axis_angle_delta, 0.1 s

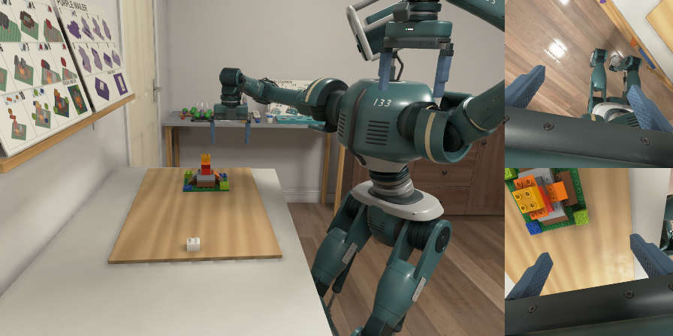R 315 -389 994, 1 0 -100, -88 48 -1, 104. L 325 273 1236, 0 0 -100, 0 -100 0, 110. Base. Camera 1038 750 1310, -56 -78 -29, -82 58 3

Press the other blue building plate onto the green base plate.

right position: -0.6 0.4 0.0; rotation: 0.74 0.67 -0.03 0.5; gripper: 11.0
left position: 0.0 0.0 0.0
base: 0.0 0.0 0.0
